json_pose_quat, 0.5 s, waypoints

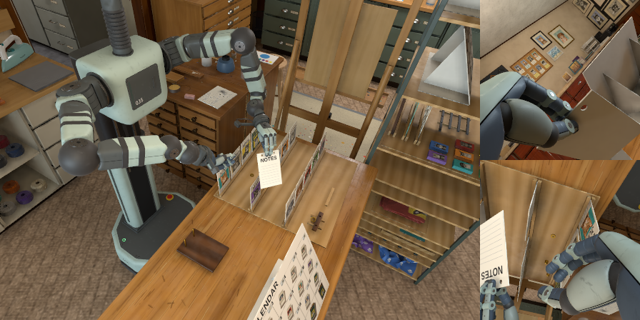R 498 17 296, 42 90 -11, -29 2 -96, 14, tips 13 26 104, 20 53 106, 5 53 105, -9 34 56. L 573 141 267, 49 -43 -76, -63 43 -65, 0, tips 12 -33 104, 19 -43 106, 6 -43 105, -9 -36 47. Base. Camera 915 -620 1048, -37 61 -71, 83 55 4
{"right": {"position": [0.498, 0.017, 0.296], "rotation": [0.666, -0.697, 0.261, -0.054], "gripper": 0.014, "thumb": [0.013, 0.026, 0.104], "index": [0.020, 0.053, 0.106], "middle": [0.005, 0.053, 0.105], "ring": [-0.009, 0.034, 0.056]}, "left": {"position": [0.573, 0.141, 0.267], "rotation": [0.127, -0.425, 0.836, -0.324], "gripper": 0.000, "thumb": [0.012, -0.033, 0.104], "index": [0.019, -0.043, 0.106], "middle": [0.006, -0.043, 0.105], "ring": [-0.009, -0.036, 0.047]}, "base": [0.000, 0.000, 0.000]}

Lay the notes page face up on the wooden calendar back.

{"right": {"position": [0.507, 0.040, 0.272], "rotation": [0.695, -0.586, 0.413, -0.058], "gripper": 0.015, "thumb": [0.013, 0.025, 0.105], "index": [0.020, 0.052, 0.106], "ring": [-0.009, 0.033, 0.056]}, "left": {"position": [0.574, 0.126, 0.270], "rotation": [0.136, -0.358, 0.846, -0.372], "thumb": [0.012, -0.046, 0.099], "index": [0.017, -0.035, 0.103], "middle": [0.005, -0.035, 0.101]}}
